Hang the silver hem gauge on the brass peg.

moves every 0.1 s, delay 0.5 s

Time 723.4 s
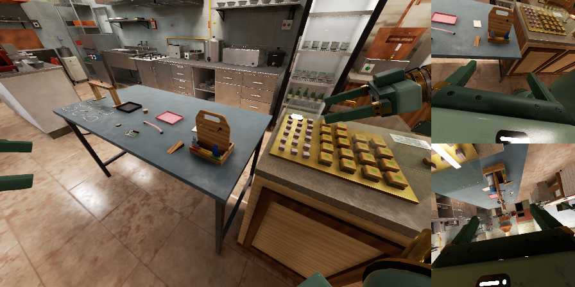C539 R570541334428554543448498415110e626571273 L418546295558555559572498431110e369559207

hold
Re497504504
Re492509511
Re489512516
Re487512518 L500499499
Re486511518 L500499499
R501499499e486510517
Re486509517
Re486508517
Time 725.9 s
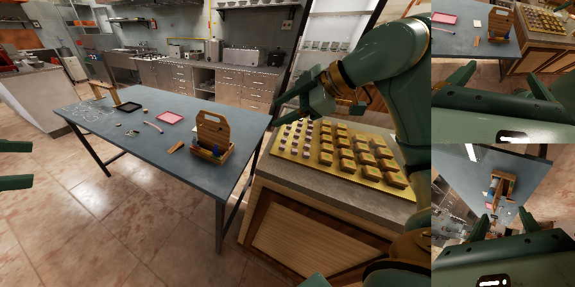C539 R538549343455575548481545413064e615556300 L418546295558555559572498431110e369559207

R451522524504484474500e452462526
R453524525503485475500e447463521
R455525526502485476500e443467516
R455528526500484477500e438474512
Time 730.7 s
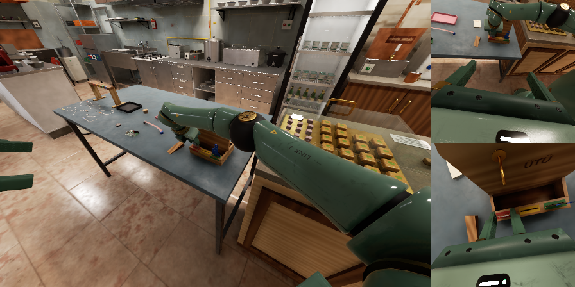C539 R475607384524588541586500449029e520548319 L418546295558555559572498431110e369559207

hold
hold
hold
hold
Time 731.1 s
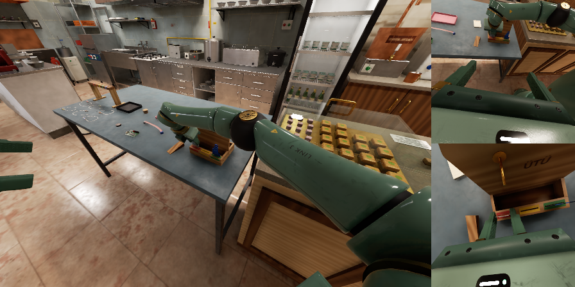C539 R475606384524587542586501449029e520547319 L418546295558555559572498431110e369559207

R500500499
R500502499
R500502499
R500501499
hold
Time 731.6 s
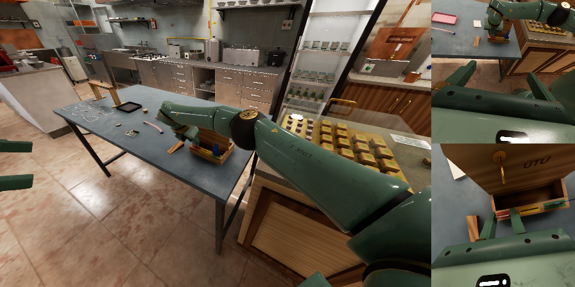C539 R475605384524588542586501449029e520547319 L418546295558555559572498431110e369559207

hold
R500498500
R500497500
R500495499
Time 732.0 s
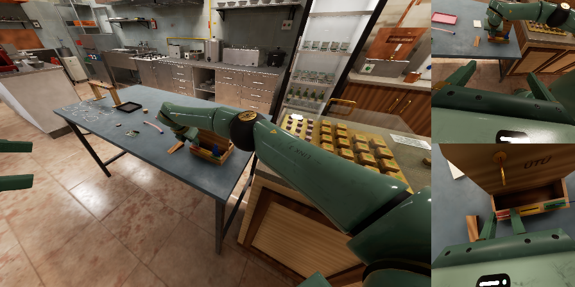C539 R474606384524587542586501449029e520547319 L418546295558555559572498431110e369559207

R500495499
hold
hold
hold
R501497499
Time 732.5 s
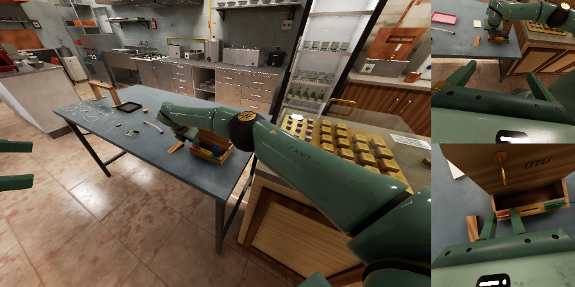C539 R474606384524587542586501449029e519547319 L418546295558555559572498431110e369559207

R500493499
R500487499
R500483499
R501480500
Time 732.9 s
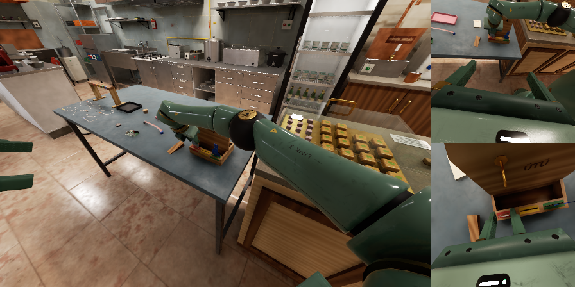C539 R474605384524587542586501449029e520547319 L418546295558555559572498431110e369559207

R502481501
R506484503
R510488505
R512493506
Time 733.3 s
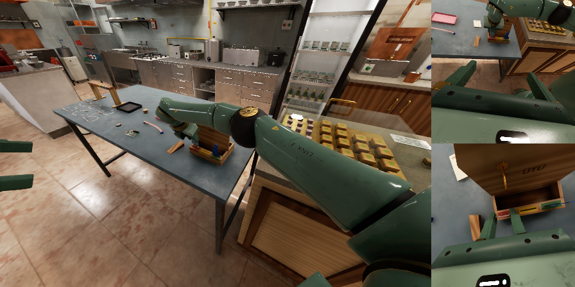C539 R474600384524587542586501449029e520544320 L418546295558555559572498431110e369559207

R510497505
R507500503
R504500502
R503499501
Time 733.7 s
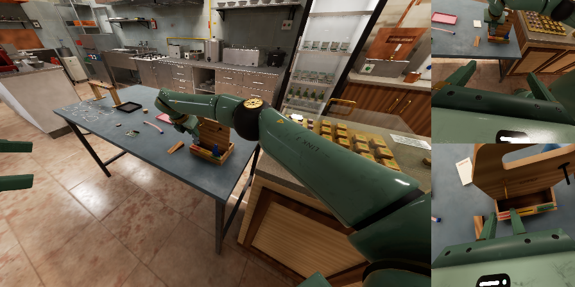C539 R476594385524587542586501449029e521540320 L418546295558555559572498431110e369559207

hold
hold
hold
R501500500
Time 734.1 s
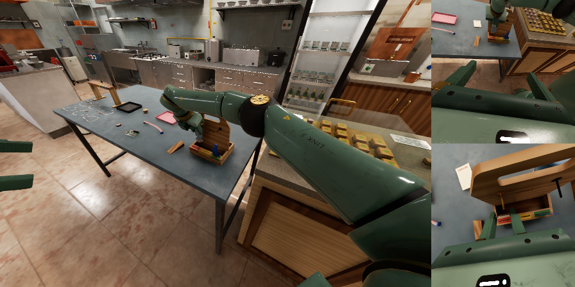C539 R479593387524587542586501449029e525539322 L418546295558555559572498431110e369559207

R502501502
R503501504
R503500504
R503500504
R503500504
R503500504
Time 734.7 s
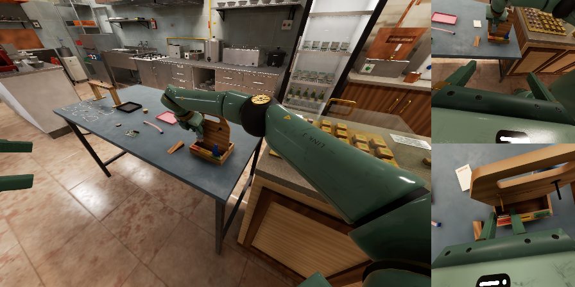C539 R480593387524587542586501449029e526539322 L418546295558555559572498431110e369559207

R503499504
R503500504
R503500504
R502500503
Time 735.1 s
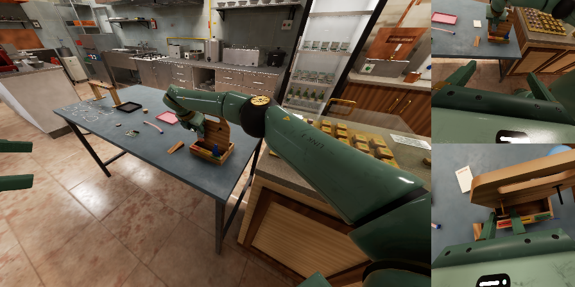C539 R481594389524587542586501449029e525540322 L418546295558555559572498431110e369559207

R501500502
hold
R501500500
hold
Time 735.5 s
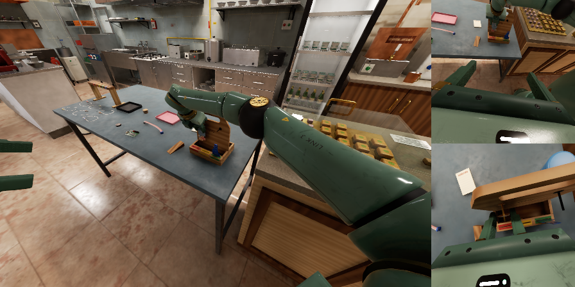C539 R482594391524587542586501449029e524541322 L418546295558555559572498431110e369559207

hold
hold
R500499499500500500535
hold
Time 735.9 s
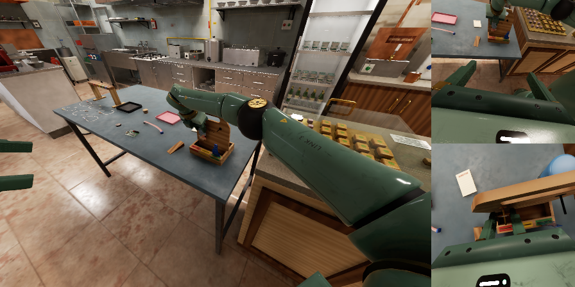C539 R483595392524587542586501449029e524541321 L418546295558555559572498431110e369559207

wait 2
R499499498
R497498494
R493495487
R489491480
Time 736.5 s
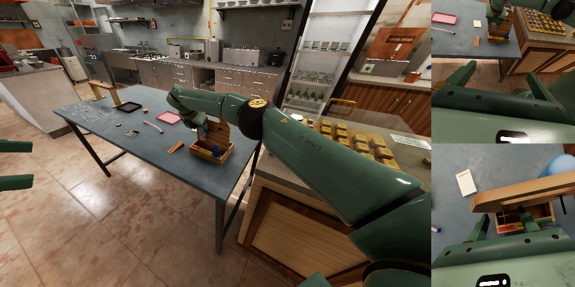C539 R483595392524587542586501449064e524541322 L418546295558555559572498431110e369559207

R484487472e503491501
R479485464
R477484461
R478486463
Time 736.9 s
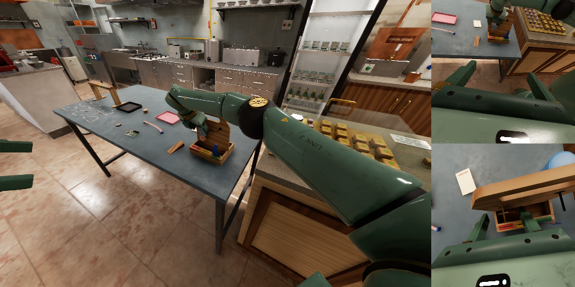C539 R482594390524587542586501449064e524540322 L418546295558555559572498431110e369559207

R482489470499500500500
R489492480
R494495488
hold
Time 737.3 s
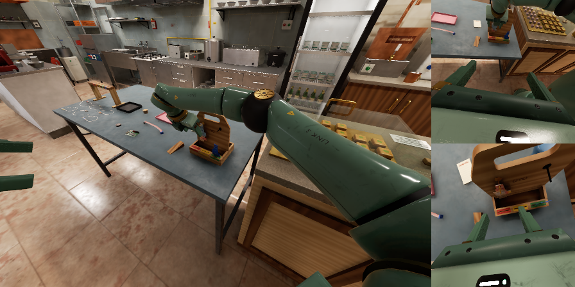C539 R474589378524587543586501449064e526536322 L418546295558555559572498431110e369559207

hold
hold
hold
hold
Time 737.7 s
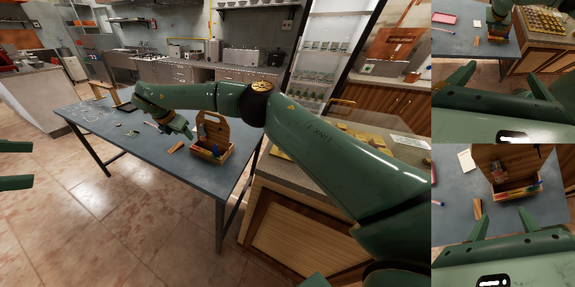C539 R468585367524587542586501449064e523531320 L418546295558555559572498431110e369559207

hold
hold
hold
hold
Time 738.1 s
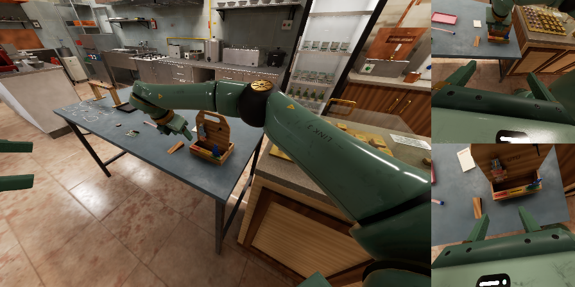C539 R468585366524587542586500449064e523531320 L418546295558555559572498431110e369559207

hold
hold
hold
hold
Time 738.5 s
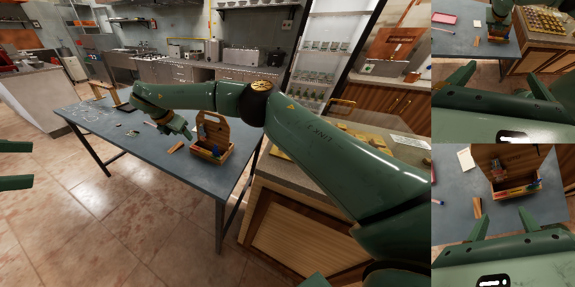C539 R468585366524587542586500449064e523531320 L418546295558555559572498431110e369559207

done
